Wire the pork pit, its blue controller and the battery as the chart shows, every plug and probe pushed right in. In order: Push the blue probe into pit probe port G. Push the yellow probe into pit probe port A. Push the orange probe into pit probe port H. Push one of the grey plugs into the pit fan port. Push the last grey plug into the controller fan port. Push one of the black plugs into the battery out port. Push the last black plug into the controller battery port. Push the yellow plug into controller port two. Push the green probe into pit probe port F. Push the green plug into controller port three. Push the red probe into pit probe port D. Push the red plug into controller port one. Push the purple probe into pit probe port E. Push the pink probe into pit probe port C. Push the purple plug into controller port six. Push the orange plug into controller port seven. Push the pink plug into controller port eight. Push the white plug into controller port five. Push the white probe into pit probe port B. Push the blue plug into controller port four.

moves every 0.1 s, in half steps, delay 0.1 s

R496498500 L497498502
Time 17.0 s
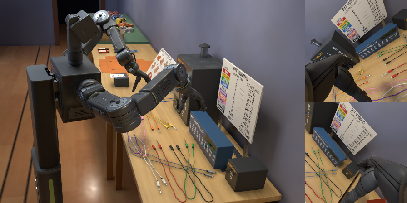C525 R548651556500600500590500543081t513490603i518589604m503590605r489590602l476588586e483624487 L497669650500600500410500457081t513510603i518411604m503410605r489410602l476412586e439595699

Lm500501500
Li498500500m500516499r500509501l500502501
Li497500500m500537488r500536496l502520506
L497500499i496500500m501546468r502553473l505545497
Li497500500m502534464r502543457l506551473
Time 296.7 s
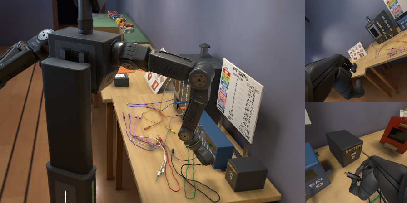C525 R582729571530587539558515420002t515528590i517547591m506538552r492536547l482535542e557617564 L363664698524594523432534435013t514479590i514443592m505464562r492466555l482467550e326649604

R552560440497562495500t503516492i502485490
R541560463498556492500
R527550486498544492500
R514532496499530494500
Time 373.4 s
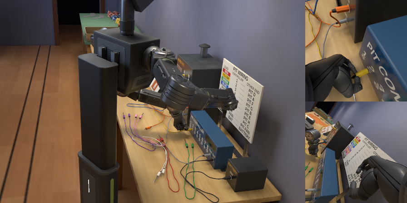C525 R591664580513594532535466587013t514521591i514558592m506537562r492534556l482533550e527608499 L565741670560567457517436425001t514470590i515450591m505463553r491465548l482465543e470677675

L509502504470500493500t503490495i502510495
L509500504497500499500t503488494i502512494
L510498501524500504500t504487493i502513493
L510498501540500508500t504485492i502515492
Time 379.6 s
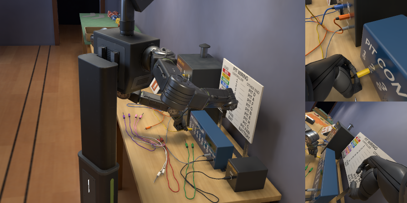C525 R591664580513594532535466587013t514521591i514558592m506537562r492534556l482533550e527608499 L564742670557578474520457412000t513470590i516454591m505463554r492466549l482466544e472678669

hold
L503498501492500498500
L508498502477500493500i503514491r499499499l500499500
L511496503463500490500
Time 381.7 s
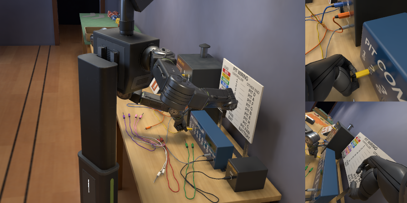C525 R591664580513594532535466587013t514521591i514558592m506537562r492534556l482533550e527608499 L565743671557578475522456413000t510464589i516458590m505463553r491464547l482465543e473678667

L508492502t505499499i500501499m500501506r500502505l501502503e510494508
L510490501t504505501i499494501r500502506l501502506e512494512
Li499493501m500500508e511494510
Lt504505501i499494501m500499508r500500503
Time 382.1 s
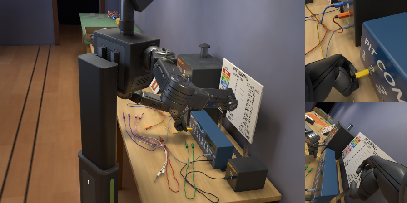C525 R591664580513594532535466587013t514521591i514558592m506537562r492534556l482533550e527608499 L565743671557579475522456413000t509465589i516455591m506464556r491466552l482467547e474677668

L508494502500502500500t506504501i500498500r500500503
Lt507504501m499499505r500500504l500500501
Lt508506501i500499500r500500504
Lt510509501i499497500m500500499r500500504
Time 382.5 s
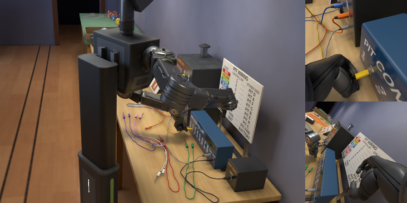C525 R591664580513594532535466587013t514521591i514558592m506537562r492534556l482533550e527608499 L565743671556579475522456413000t509468590i516451591m505463564r491466555l482467550e474677669

L504494500t512510501
Lt511506500
Lt503503499i499496500m500501499
Lt496501500i499495500r500500499
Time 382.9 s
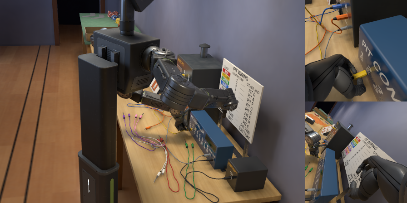C525 R592665580512594532535466587013t514521591i514558592m506537562r492534556l482533550e527608499 L566742671556579474522456413010t520478591i515448592m505463563r491466558l482467550e474677669

Lt494499500
hold
L495498499t498501500i500498500r500500498
L489498497
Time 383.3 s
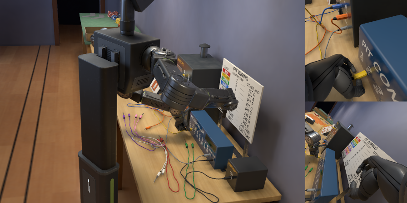C525 R591664580513594532535466587013t514521591i514558592m506537562r492534556l482533550e527608499 L566742671556579474522456413011t515477590i514444592m505464562r492466557l482467550e474677669

L480496498
L472494496
L467494496
L469494495
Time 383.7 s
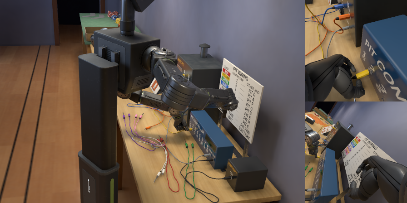C525 R591665580512594532535466587013t514521591i514558592m506537562r492534556l482533550e527608499 L563742670556579474522456413014t515479591i514442592m505464562r492466556l482467550e470678669

L473496498
hold
hold
hold
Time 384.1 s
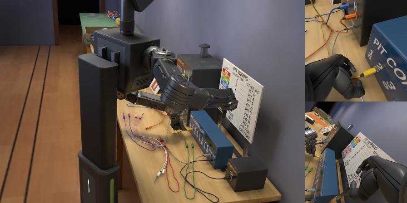C525 R591664580513594532535466587013t514521591i514558592m506537562r492534556l482533550e527608499 L560741670556579474522456413014t515479591i514442592m505464562r492466556l482467550e467679670

hold
hold
hold
L497498502
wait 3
L502498499
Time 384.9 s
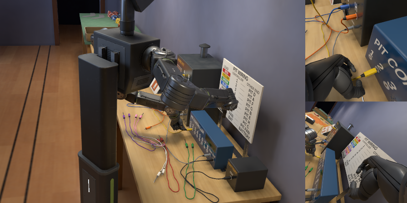C525 R591664580512594532535466587013t514521591i514558592m506537562r492534556l482533550e527608499 L560741670556579474522456413014t515479591i514442592m505464562r492466556l482467550e467679670

L507498500
L516496500502502499500
L522496501
L522498501501504497500
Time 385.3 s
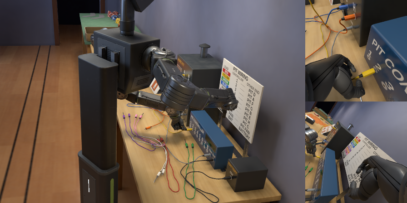C525 R591664580513594532535466587013t514521591i514558592m506537562r492534556l482533550e527608499 L562741670556579474521456412014t515479591i514442592m505464562r492466556l482467550e469679670

L516498500
L509500499
hold
L500498500
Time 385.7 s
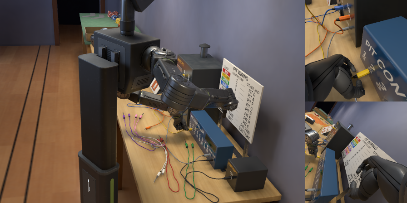C525 R591664580512594532535466587013t514521591i514558592m506537562r492534556l482533550e527608499 L564741670557578474520456412014t515479591i514442592m505464562r492466556l482467550e471678669

Lt500497500i500503500
Lt500495500i500505500
hold
Li501505500
Li501505500
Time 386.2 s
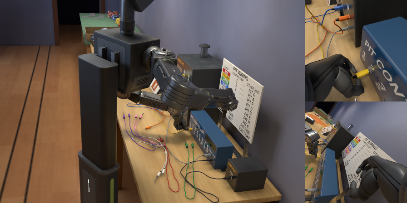C525 R591664580512594532535466587013t514521591i514558592m506537562r492534556l482533550e527608499 L564741670557578474520456412007t515475591i515447592m505464562r492466556l482467550e471678669

Lt500498500i501505500
Lt500498500i500505500
Lt500497500i499500500
Lt500501499i500501499
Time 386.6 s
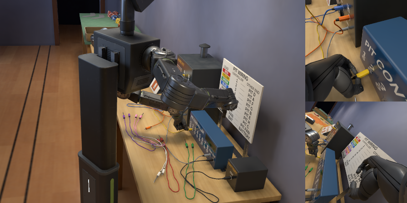C525 R591664580512594532535466587013t514521591i514558592m506537562r492534556l482533550e527608499 L564741670557578474520456412003t515473591i515451592m505464562r492466556l482467550e471678669

Lt500497498i501505497m500500499r500500499l500500499
Lt501493496i502510495m500500497r500500497l500500498
Lt501490495i502511494
Lm500500497l501500498
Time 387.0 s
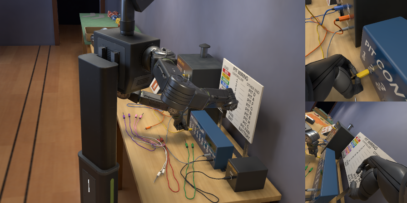C525 R591664580512594532535466587013t514521591i514558592m506537562r492534556l482533550e527608499 L564741670557578474520456412002t515472590i515452592m505464560r492466554l482467548e471678669

Lt501489495i502511494m500500497r500500498l501499498
Lr500500498
Lm500500497r500500498l500500498
Li500512493r500500498l500500498
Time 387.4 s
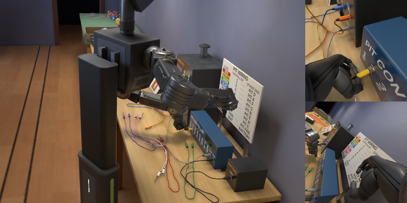C525 R591664580513594532535466587013t514521591i514558592m506537562r492534556l482533550e527608499 L564741670557578474520456412002t515472591i518452592m505464557r492466551l482466546e471678669

hold
Lm500500498r500500498l500500498
Lt502493496i500508495r500499498l500499498
Lt503492496i501509495m500499498
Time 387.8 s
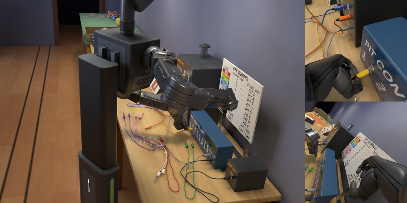C525 R591664580512594532535466587013t514521591i514558592m506537562r492534556l482533550e527608499 L564741670557578474520456412002t514472590i516452592m505464554r492466549l482466544e471678669

Li502510495r500499499
Lt503491495m500499499r500499499
Lt502492496i502508496
Lt502495498i501505498
